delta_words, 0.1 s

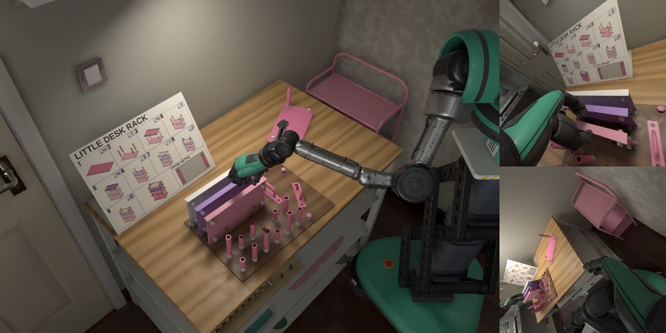R 773 898 1157, -86 13 -50, -26 72 64, 96, tips 15 -12 123, 21 106 124, 4 106 125, -13 107 122, -28 104 102. L -19 975 834, -5 100 2, 99 5 -14, 29, tips 15 -25 124, 23 -69 126, 6 -69 126, -10 -40 66, -22 -39 59. Base. Camera 1152, -1 74 68, 100 1 0

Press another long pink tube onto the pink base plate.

R right 0t500500500 L left 19 down 2 near 56 ccw 5 open 1t500500500m500501500r500500500l500500500 B500500500
